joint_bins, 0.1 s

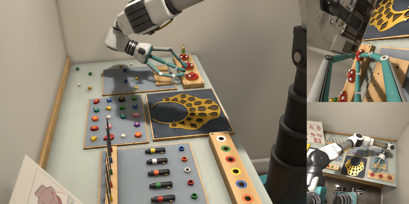R joints -46 51 -118 57 49 106 120, -357 -307 53, 46 81 -37, -18 -32 -93, 22, tips 0 -18 200, 15 8 200, -15 9 199. Torso joints 433. Base. Camera 787 -716 658, -83 21 -53, 27 96 -4

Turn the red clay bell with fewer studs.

127 132 128 136 129 124 126 42 128 124 128 131 130 128 125 129 128 128 128 128 128
